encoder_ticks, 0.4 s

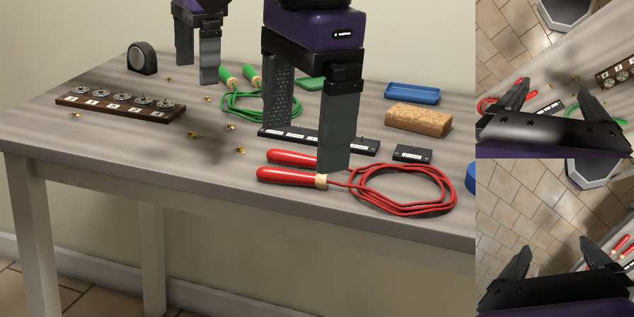R joints 170 -8 -40 104 39 -87 -17, 392 -441 1026, 0 0 -100, 0 100 0, 94. L joints 126 14 73 91 94 101 -142, 449 -15 958, 0 0 -100, 0 100 0, 94. Torso joints 606. Base. Camera 110 -906 1262, 38 82 -44, 91 -41 2
3978,1954,1596,3231,2492,1052,1855,94,3484,2209,2879,3079,3114,3201,432,94,606,0,0,2048

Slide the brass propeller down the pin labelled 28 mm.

3978,1954,1596,3231,2492,1052,1855,94,3484,2209,2879,3079,3114,3200,432,94,606,7,0,2031
